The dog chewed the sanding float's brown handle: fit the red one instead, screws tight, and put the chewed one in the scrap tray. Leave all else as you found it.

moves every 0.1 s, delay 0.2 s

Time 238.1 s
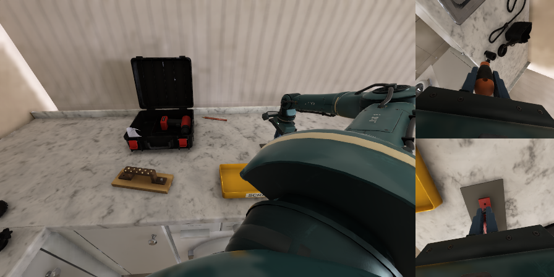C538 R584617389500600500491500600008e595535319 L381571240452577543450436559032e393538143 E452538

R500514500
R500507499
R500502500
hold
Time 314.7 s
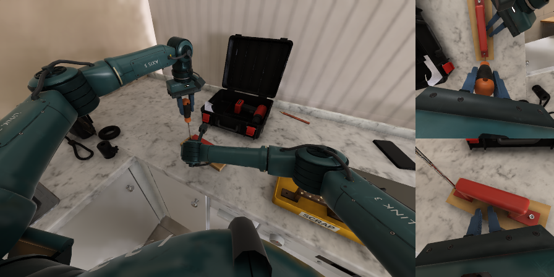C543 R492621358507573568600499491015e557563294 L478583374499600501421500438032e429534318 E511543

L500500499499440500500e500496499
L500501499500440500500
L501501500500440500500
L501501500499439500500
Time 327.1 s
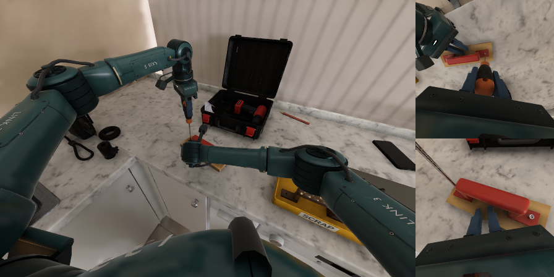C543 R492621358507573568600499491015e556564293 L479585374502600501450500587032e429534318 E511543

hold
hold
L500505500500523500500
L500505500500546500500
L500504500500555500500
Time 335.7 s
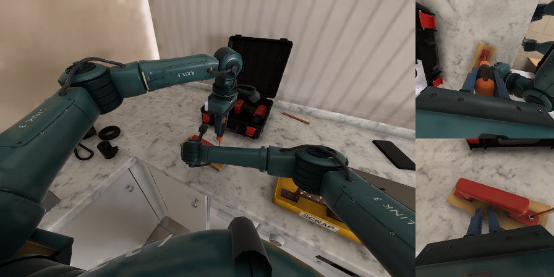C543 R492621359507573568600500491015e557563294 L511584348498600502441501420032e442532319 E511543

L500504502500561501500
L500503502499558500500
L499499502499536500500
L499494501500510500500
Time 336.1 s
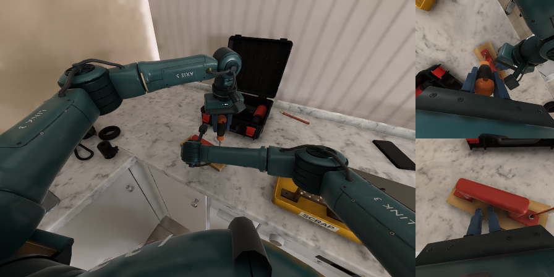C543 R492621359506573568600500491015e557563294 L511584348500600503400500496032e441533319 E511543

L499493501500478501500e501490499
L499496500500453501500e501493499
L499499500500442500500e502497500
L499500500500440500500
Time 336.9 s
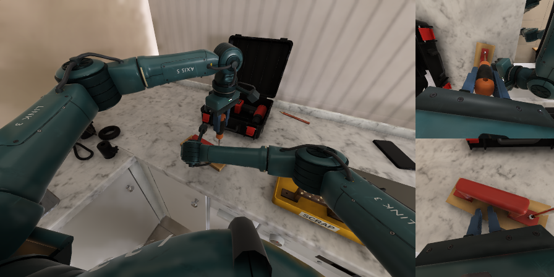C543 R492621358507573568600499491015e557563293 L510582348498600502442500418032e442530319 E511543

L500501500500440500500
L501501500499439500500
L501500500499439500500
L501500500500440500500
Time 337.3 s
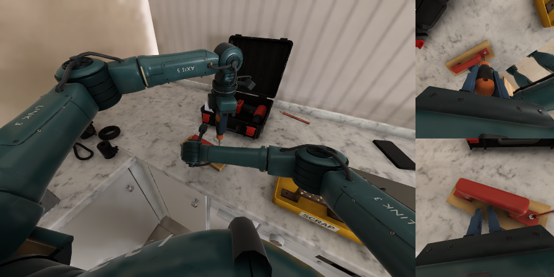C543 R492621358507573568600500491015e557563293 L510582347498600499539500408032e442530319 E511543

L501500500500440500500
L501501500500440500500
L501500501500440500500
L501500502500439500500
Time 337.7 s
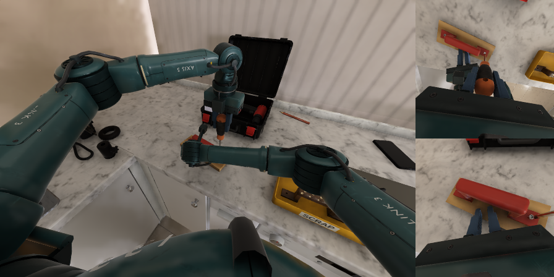C543 R492621358507573568600500491015e557563293 L511582347499600498592500462032e442530319 E511543

L501500502499439500500e499493499
L501500502499440500500
L501500502500440500500
L501501502500440500500
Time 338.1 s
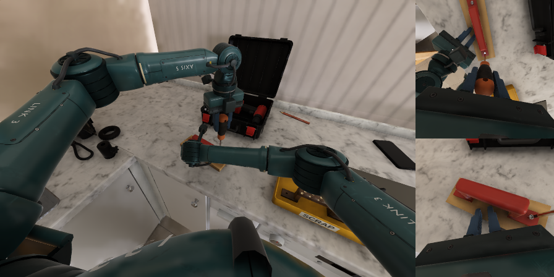C543 R492621358507573568600499491015e557563293 L511582347501600498587500549032e442528319 E511543

L500500502499440500500
L499501502499444500500
L499506502500464500500
L500511501500486500500
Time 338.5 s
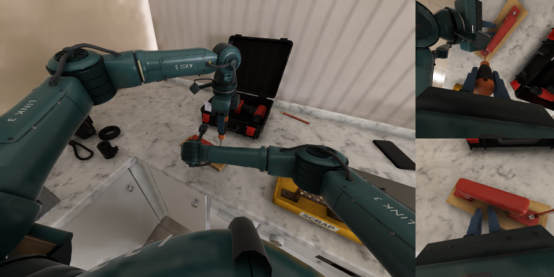C543 R492621358507573568600500491015e557563293 L512582348502600499518500598032e441526318 E511543

L500509501
hold
hold
L500505501500525500500
L500505500500550500500
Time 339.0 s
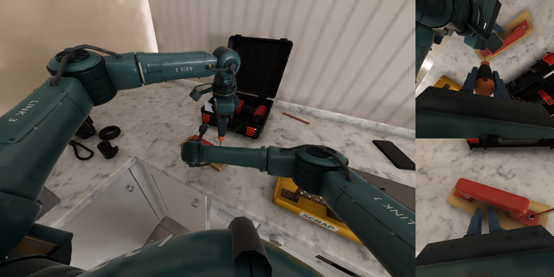C543 R492621359507573568600500491015e557563294 L512584348502600500496500600032e441527319 E511543

L500504499500560499500
L500504499500562499500
L500504499500561500500
L500504500500562500500
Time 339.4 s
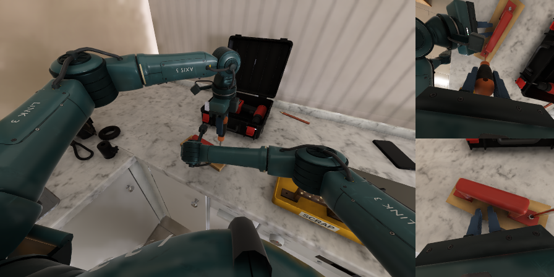C543 R492621359507573568600499491015e557563294 L511584348502600499560500580032e441529319 E511543

L499504500499562500500
L499504501499561499500
L499504501499562500500
L500504500500561500500
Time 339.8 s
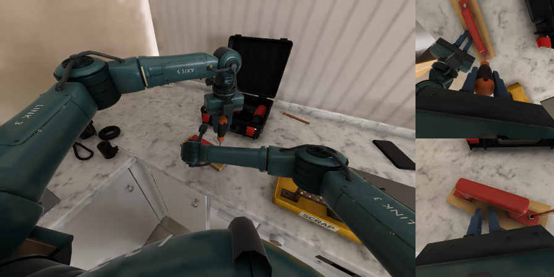C543 R492621359507573568600500491015e557563294 L511584347500600498599500515032e442530319 E511543

L500504500500562500500
L499504500499562500500
L499504501499561500500
L499504500499562500500
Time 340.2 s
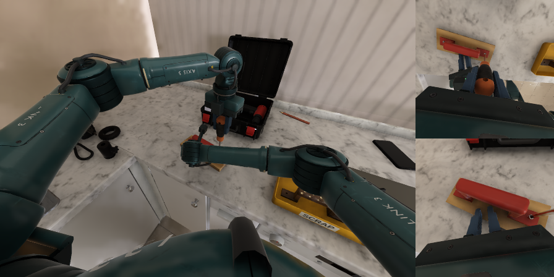C543 R492621359507573568600500491015e557563294 L511584348498600499573501431032e443531319 E511543

L499504500499562500500e498501500
L499504501499561500500e498500500
L500504501499561500500e498502500
L500504501499562500500e498502500
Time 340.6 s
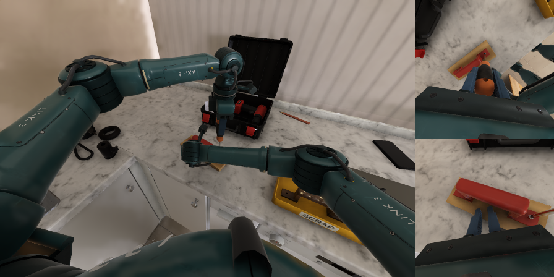C543 R492621359506573568600500491015e557563294 L511584348498600501492501400032e442531319 E511543

L500504501499563501500
L500504501499562501500
L500504501499562500500
L499503502499557500500
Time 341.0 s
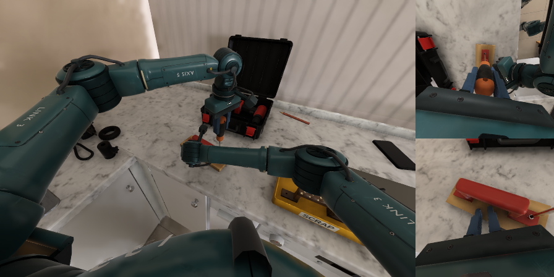C543 R492621359507573568600499491015e557563294 L511584348499600502417500444032e442531319 E511543

L500498501500536500500
L500494501500510501500
L499493501500479501500
L499496500500454500500
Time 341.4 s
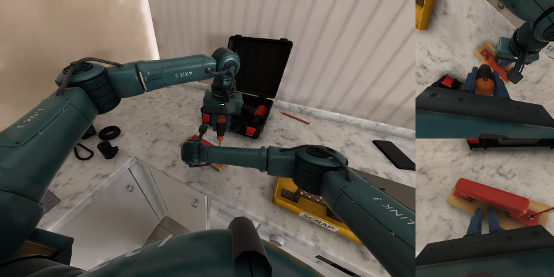C543 R492621358507573568600499491015e556563293 L511584348501600502401501515032e441532319 E511543

L499499500500442500500
L499500500500440500500
L499500500500440500500
L499500499500440500500
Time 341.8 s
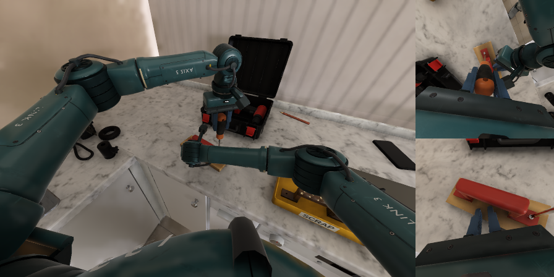C543 R492621358507573568600499491015e557563293 L510582348499600502408500461032e441531319 E511543

L500500499499440500500
L501501499500440499500
L501501499500439500500
L500500500500439500500e499495499
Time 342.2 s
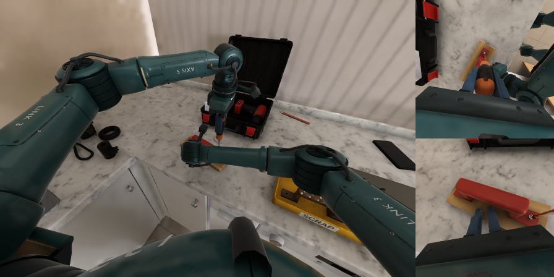C543 R492621358507573568600499491015e557563293 L510582347497600500483500401032e442530319 E511543

L501500500500439500500
L501500500500440500500
L501500500500440500500
L501501501500440500500
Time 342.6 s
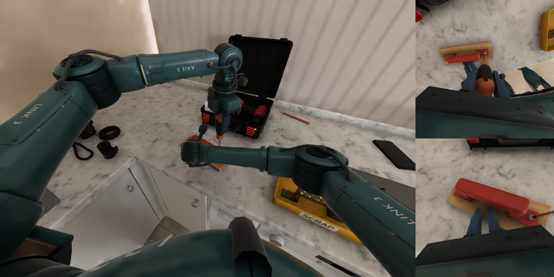C543 R492621358507573568600499491015e556563293 L511582347498600499559500419032e442529319 E511543

L502501501499440500500
L501500502499440500500
L501500502500440500500
L501500501500440500500
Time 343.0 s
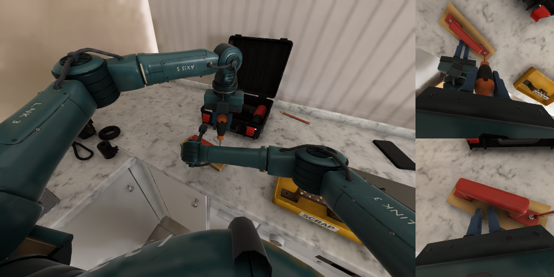C543 R492621358507573568600499491015e557563293 L511582347500600498600500495032e442528319 E511543

L501500501500440500500
L500500502500440500500
L500500503500440500500
L500501503499444500500
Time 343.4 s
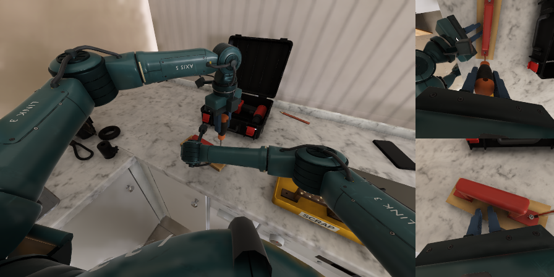C543 R492621358507573568600499491015e557563293 L512582347502600499566500575032e442527319 E511543

L500507502499465500500
L499511501500486500500
L499509500
hold
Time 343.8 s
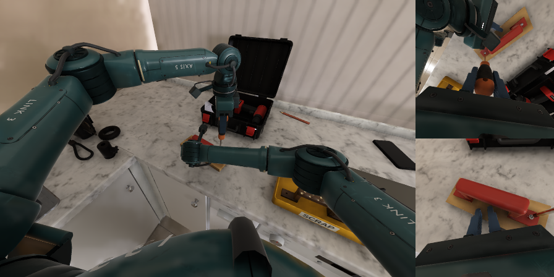C543 R492621358507573568600500491015e557563293 L512584348502600500497500600032e441527318 E511543

hold
L500504501500525500500e500500500
L500504500500550500500e500501500
L500504500500560500500
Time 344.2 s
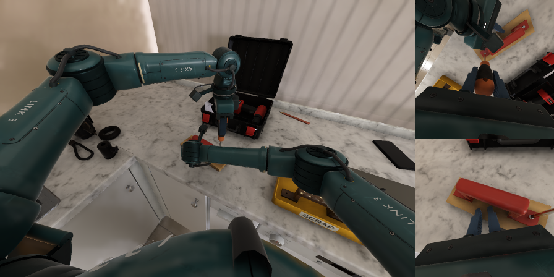C543 R492621359506573568600500491015e557563294 L512584348502600500496500600032e441527319 E511543

L500504499500561500500
L500504500500562500500
L499504500499562500500
L499504500499561499500
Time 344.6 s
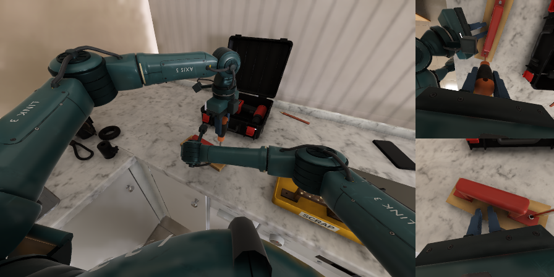C543 R492621359507573568600499491015e557563294 L511584347501600499576500565032e442528319 E511543

L499504500500562499500
L499504500500562500500
L500504501499561500500
L500504501499561500500
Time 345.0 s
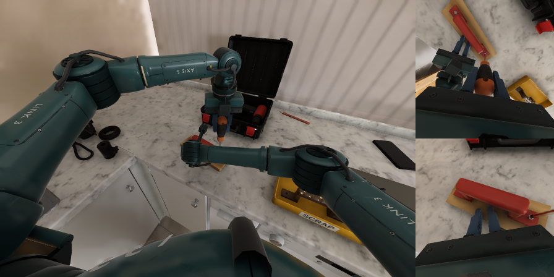C543 R492621359507573568600499491015e557563294 L511584347500600498598500481032e442530319 E511543

L499504500500562500500
L499504500500562500500
L499504501499562500500
L500504501499561500500
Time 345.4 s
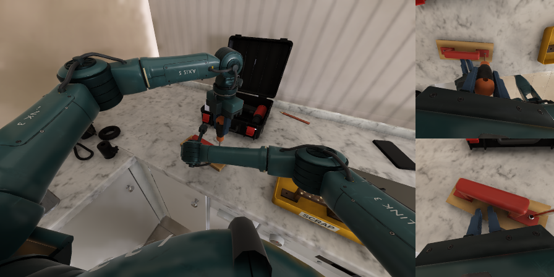C543 R492621359506573568600500491015e557563294 L511584347498600499556501417032e443530319 E511543

L500504501499561500500
L500504501499562500500e498501500
L499504501499561500500e497500500
L499504501499561500500
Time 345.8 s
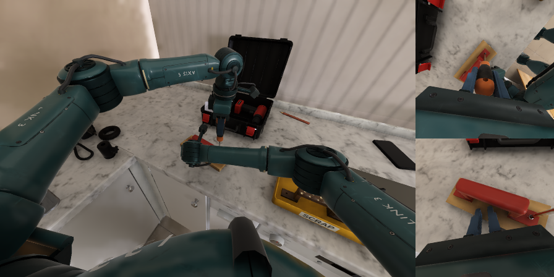C543 R492621359507573568600500491015e557563294 L511584348497600502470501405032e442531319 E511543

L500504501499562501500
L500504502499561501500
L500503502499557501500
L499498501500537500500
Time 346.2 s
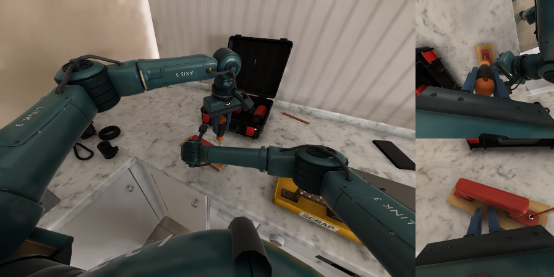C543 R492621359506573568600500491015e557563294 L511584348500600503403500474032e441532319 E511543

L499494501500510500500
L499493501500478501500
L500496500499453501500
L499499500500442500500
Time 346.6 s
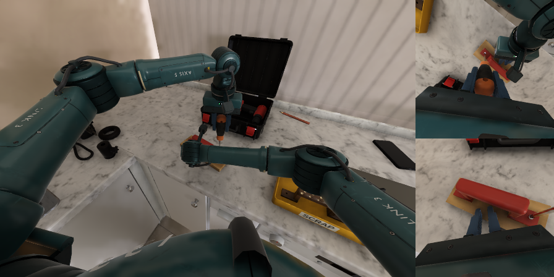C543 R492621358507573568600499491015e557563293 L511583348501600503401500511032e441531319 E511543

L499500500500440500500
L499500499500440500500
L499500499500439500500
L500500499500439500500e500495499
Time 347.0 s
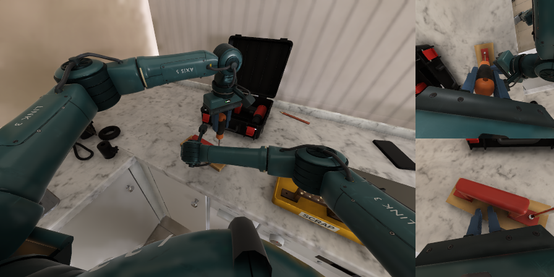C543 R492621358507573568600499491015e557563293 L510582348498600502419500442032e442530319 E511543

L500501499500440500500
L501500500500440500500
L501500500500440499500
L501500500500440500500
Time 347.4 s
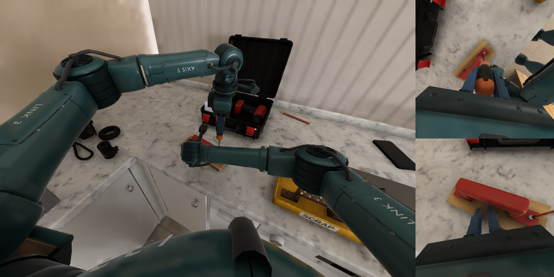C543 R492621358507573568600500491015e557563293 L510582347497600500495500400032e442529319 E511543

L501501500500439500500
L501501500500440500500
L501500500500440500500
L501500501499440500500
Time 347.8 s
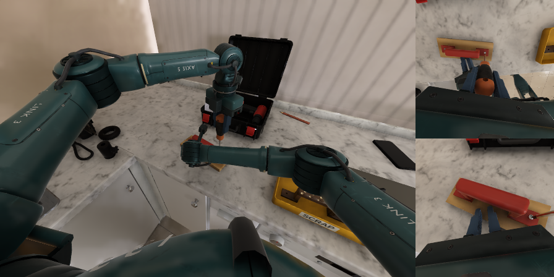C543 R492621358507573568600499491015e557563293 L511582347498600498575500434032e442528319 E511543

L502500502499439500500
L501500502500440500500
L501500502500440500500e498493499
L500501502500440500500
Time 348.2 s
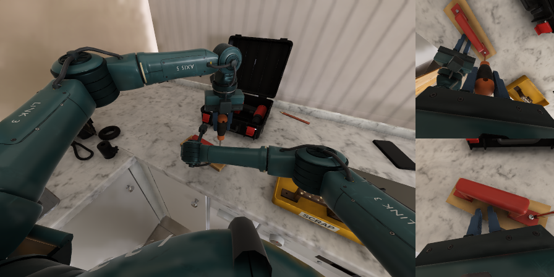C543 R492621358507573568600500491015e557563293 L511582347500600497598500517032e442528319 E511543

L500500502500439500500
L500501502499439500500
L500501502499444500500
L500506502500465500500
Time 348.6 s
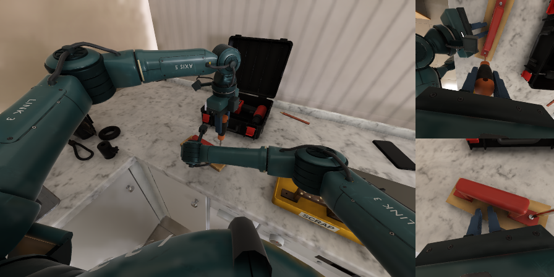C543 R492621358506573568600500491015e556563293 L511583347502600499548500588032e441525318 E511543

L500510501500487500500
L500508501
hold
hold
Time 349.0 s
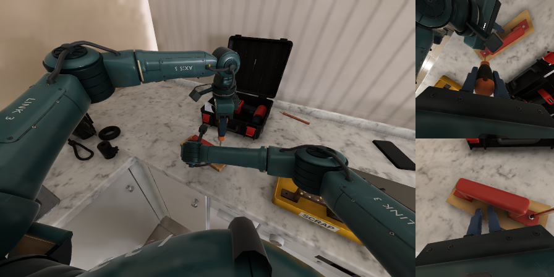C543 R492621358507573568600500491015e556563293 L512584348502600500496500600032e441525318 E511543

L500504500500526500500
L500504499500550500500
L500503499500560500500
L500503499500562500500
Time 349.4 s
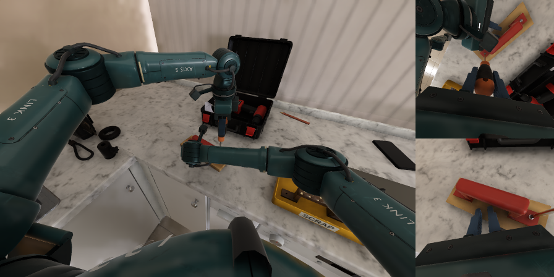C543 R492621359506573568600500491015e556563294 L512585348502600500520500598032e441526318 E511543

L499503500499562500500
L499503500499561500500
L499503500499560499500
L499503500500561499500
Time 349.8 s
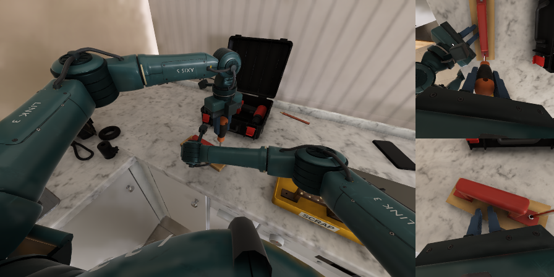C543 R492621358506573568600500491015e556563293 L511585347501600498589500546032e442528319 E511543

L499503500500561500500
L500503501500562500500
L500503501499561500500e502501500
L499504501499561500500
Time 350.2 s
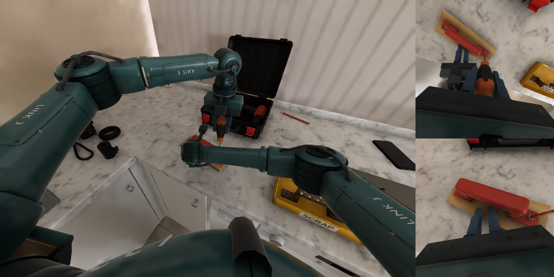C543 R492621359507573568600499491015e557563294 L511585347499600498591500460032e442530319 E511543

L499504500500562500500
L499504500500562500500
L499504501499561500500
L500504501499561500500
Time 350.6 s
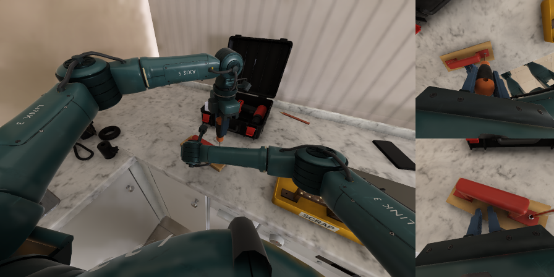C543 R492621359506573568600500491015e556563294 L511585347497600501525501403032e443530319 E511543

L500504501499561500500
L500504501499561500500
L500504501499562500500
L500504501499561501500
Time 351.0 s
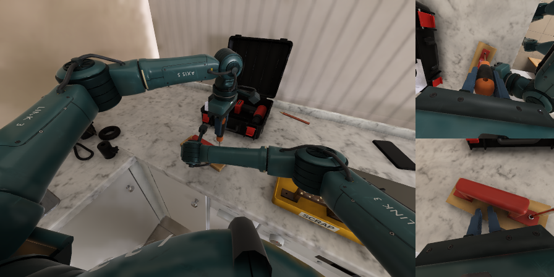C543 R492621359506573568600500491015e556563294 L511585348498600503440501420032e442531319 E511543

L500504502499561501500
L500503502499557501500
L499498502499536500500
L499494501499510500500
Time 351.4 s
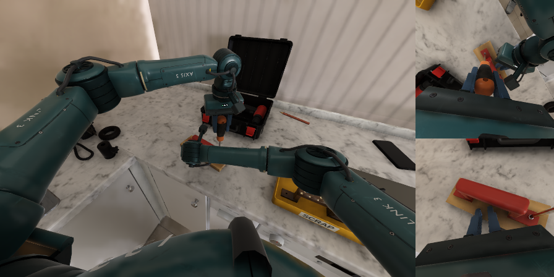C543 R492621359506573568600500491015e556563294 L511585348500600503400500496032e441532319 E511543

L499493500500478501500e501492499
L500496500500453501500e503491499
L499499500500442500500
L499500500500441500500
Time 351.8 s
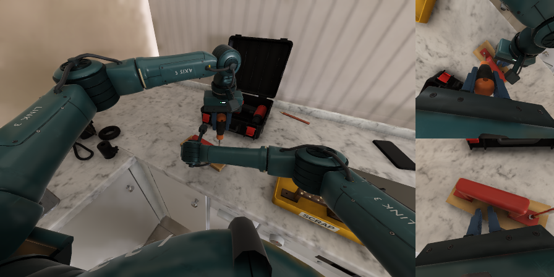C543 R492621358506573568600500491015e557563294 L511582348499600503402500482032e441530319 E511543

L499500500500440500500
L499500499500440500500
L499500499500439500500
L500500499500439499500
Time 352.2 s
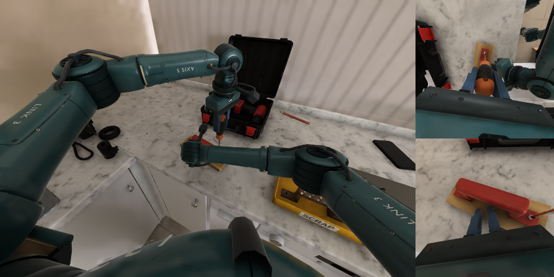C543 R492621358506573568600500491015e557563293 L510582348497600502442500418032e442529319 E511543

L501501500500440499500
L501501500500440500500
L501500500499440500500
L501500500499439500500
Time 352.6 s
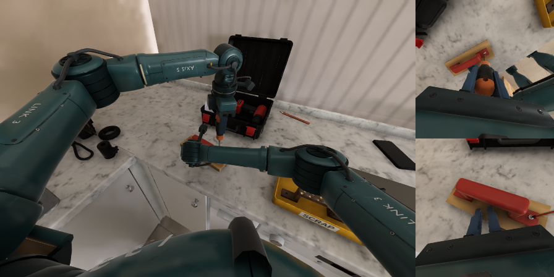C543 R492621358506573568600500491015e557563293 L510582347498600500528500404032e442528319 E511543

L501500500500440500500
L502500500500440500500
L502500501500440500500e499494499
L501501502499439500500
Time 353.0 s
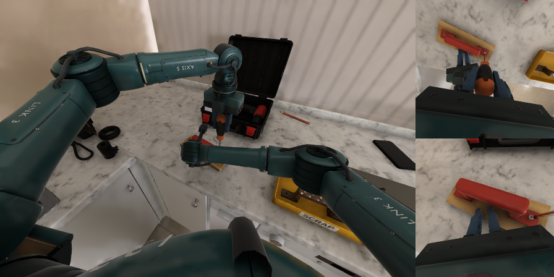C543 R492621358506573568600500491015e557563293 L511582347500600498596500472032e442528319 E511543

L501500502499439500500
L501500501500439500500
L501500502500439500500
L500501502499440500500
